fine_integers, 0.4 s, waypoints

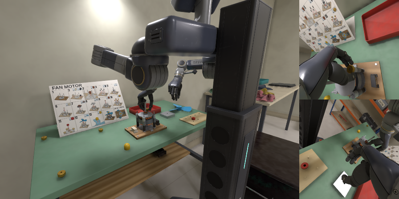R 319 -195 151, 0 0 -100, -34 94 0, 40, tips 15 19 124, 24 74 125, 6 74 125, -10 41 66, -21 39 59. L 355 30 114, -12 0 -99, -89 -43 11, 23, tips 15 -27 124, 23 -64 125, 6 -65 125, -10 -41 64, -21 -39 58. Base. Camera -312 503 388, 78 -58 -26, -60 -80 -2
31887,-19453,15135,-5412,30943,-4,3981,1474,1907,12426,2411,7375,12523,640,7400,12501,-1023,4057,6600,-2141,3884,5942,35498,2952,11402,26055,-16357,-1603,2263,1511,-2669,12443,2348,-6377,12545,635,-6486,12511,-978,-4052,6409,-2138,-3881,5791,0,0,0

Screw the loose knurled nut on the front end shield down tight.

31893,-19423,15140,-5410,30947,-21,3937,1484,1911,12427,2408,7381,12521,637,7406,12498,-1032,4054,6506,-2059,3898,5956,35515,2959,11363,25665,-17008,-1666,471,1486,-2836,12388,2356,-5814,12514,645,-5942,12476,-986,-4033,6633,-2084,-3863,5967,-17,16,1
